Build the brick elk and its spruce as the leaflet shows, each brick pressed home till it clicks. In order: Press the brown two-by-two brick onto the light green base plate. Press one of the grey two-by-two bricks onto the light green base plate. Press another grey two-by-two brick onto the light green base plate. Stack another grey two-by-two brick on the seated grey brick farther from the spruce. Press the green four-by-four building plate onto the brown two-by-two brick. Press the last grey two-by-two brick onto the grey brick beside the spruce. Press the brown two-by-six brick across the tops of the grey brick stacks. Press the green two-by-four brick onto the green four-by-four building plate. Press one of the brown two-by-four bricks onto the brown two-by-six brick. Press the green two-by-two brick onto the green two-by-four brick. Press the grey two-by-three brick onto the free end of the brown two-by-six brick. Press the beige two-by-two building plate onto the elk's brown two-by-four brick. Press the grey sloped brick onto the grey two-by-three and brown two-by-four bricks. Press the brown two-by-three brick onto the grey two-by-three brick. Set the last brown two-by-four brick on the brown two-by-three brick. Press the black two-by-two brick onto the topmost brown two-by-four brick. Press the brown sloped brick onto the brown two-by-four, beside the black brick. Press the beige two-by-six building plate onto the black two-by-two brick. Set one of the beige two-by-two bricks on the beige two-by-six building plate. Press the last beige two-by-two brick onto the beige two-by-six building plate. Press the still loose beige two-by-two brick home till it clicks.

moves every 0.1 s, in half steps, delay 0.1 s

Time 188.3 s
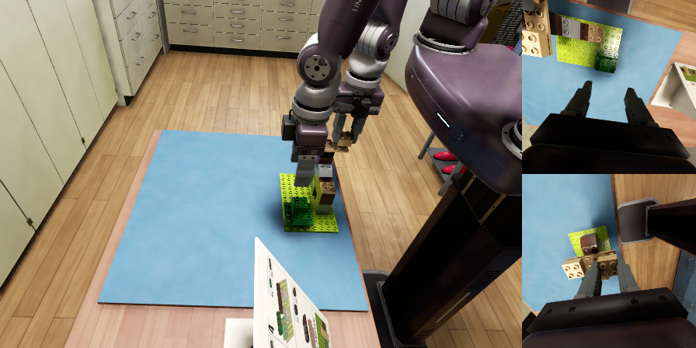C543 R557613397500600500600500499030e565486401 L527612365500600500501500400060e553490356

hold
hold
hold
L502498502
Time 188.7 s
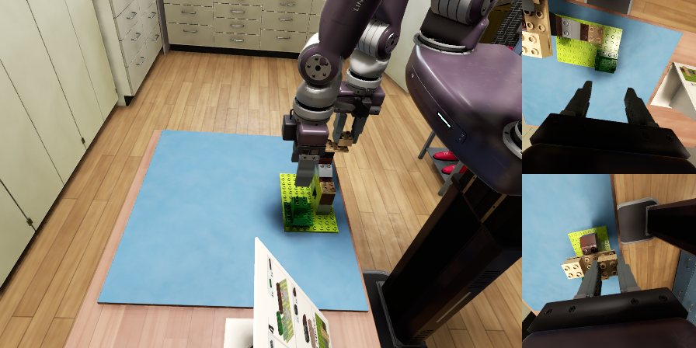C543 R557613397500600500600500499030e565486401 L527612365500600500501500400060e553490356

hold
L502498502
hold
hold
R500502502500498500500e506506506 Le498500500
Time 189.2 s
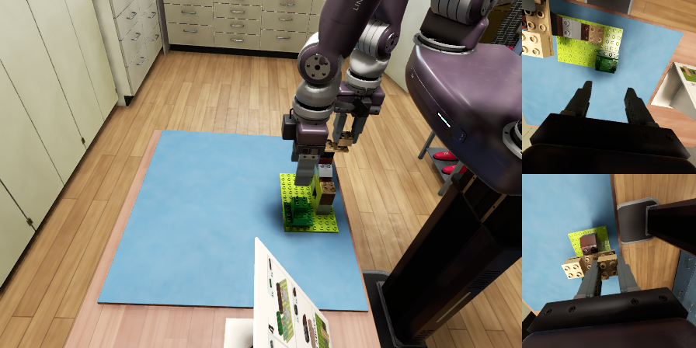C543 R557613397500600500600500499030e565486401 L527612366500600500501500400060e553490356

R500506502e508510508 Le496500500
R502506502e502508502
R502504502e500506500
R502504500e500506500 Le500502500
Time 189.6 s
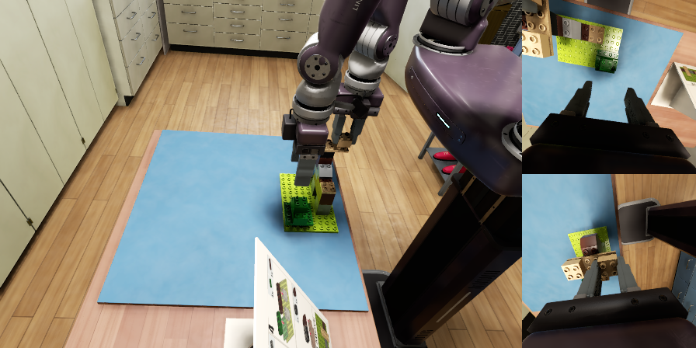C543 R557614397500600500600500500030e565488402 L527612366500600500501500400060e553490356

R502504500e500506500 Le498500500
R502502500
hold
R502500500
